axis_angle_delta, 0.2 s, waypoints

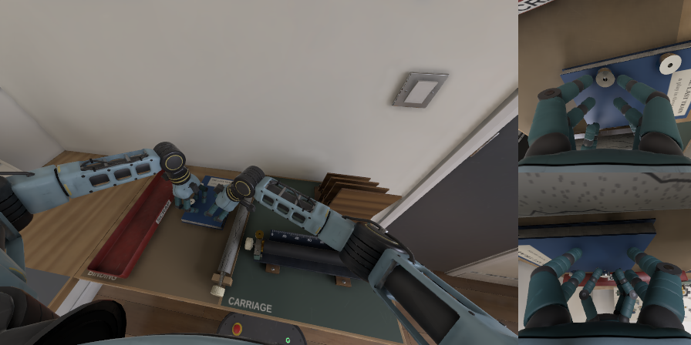R 438 216 45, 6 59 -81, -99 10 0, 60, tips 19 -38 132, 19 38 131, -19 38 131, -19 -38 131. L 441 295 39, -2 -8 -100, 96 -27 0, 31, tips 19 24 131, 19 -24 131, -19 -21 131, -19 21 131. Base. Camera 129 13 587, 67 11 -74, 16 -99 0

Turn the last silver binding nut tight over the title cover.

right position: 0.0 0.0 -1.1; rotation: -0.57 0.66 -0.50 0.3; gripper: 6.1; thumb: 0.1 0.3 0.0; index: 0.0 0.4 0.0; middle: 0.0 -0.1 0.0; ring: 0.0 0.1 0.0
left position: 0.8 0.3 -0.1; rotation: 0.00 0.00 1.00 17.5; gripper: 3.1; thumb: 0.0 0.0 0.0; index: 0.0 -0.1 0.0; middle: 0.0 -0.2 0.0; ring: 0.0 0.2 0.1
base: 0.0 0.0 0.0
